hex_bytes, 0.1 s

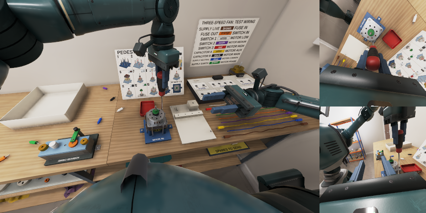R 163 233 247, -99 0 -16, -16 0 99, 48. L 9 220 349, 1 100 -1, -54 1 84, 29. Base. Head -10 45. Camera 473, 0 71 71, 100 0 0

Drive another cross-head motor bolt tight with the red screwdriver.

8008008008008008008F67FD8088007F47FBAB7FFA800800800800800
